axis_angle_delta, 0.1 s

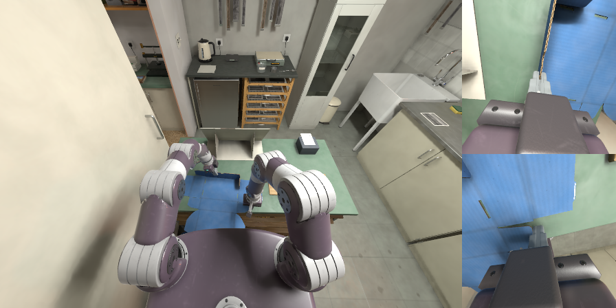R 349 -115 884, 0 -3 -100, -10 -99 3, 0. L 547 96 930, -2 -26 -96, -99 10 -1, 3. Base. Head 0 52. Camera 19 -1 1791, 62 0 -79, 0 -100 0

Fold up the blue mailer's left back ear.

right position: 0.0 0.7 0.8; rotation: 0.08 -0.93 0.36 0.2
left position: -0.1 0.0 -0.3; rotation: -0.01 0.04 1.00 0.3; gripper: 0.0
base: 0.0 0.0 0.0
